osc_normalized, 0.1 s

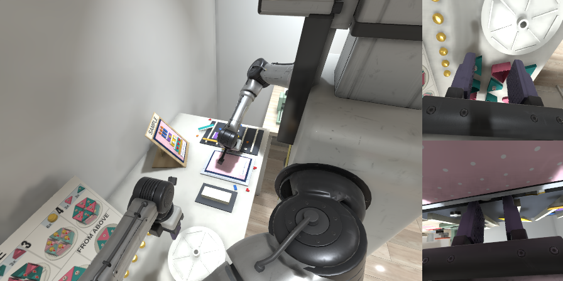R 338 -358 17, 1 -55 -84, 100 2 0, 28. L 354 193 184, 0 0 -100, -100 -6 0, 44. Base. Camera 111 383 763, 32 -67 -67, -92 -40 -4

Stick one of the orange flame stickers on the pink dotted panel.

[-0.002, -0.001, -0.001, 0.000, 0.000, 0.000, 0.41, 0.000, 0.000, 0.000, 0.000, 0.000, 0.000, 0.06, 0.000, 0.000, 0.000]
